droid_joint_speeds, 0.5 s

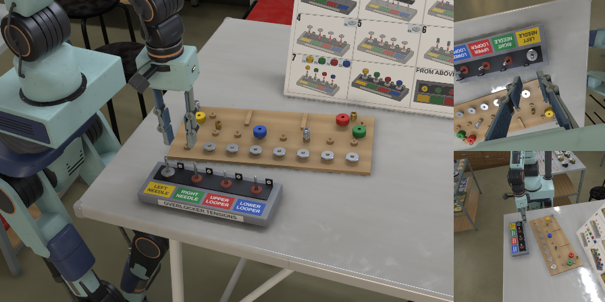R joints 6 8 -4 122 1 50 -111, 399 -64 97, 0 0 -100, -98 -18 -1, 35. Torso joints 396. Base. Camera 1003 -885 870, -40 66 -63, 88 46 -8

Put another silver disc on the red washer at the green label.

[-0.19, 0.13, 0.15, -0.01, -0.02, -0.11, 0.21, 0.75, 0.000, 0.000, 0.000, 0.000]
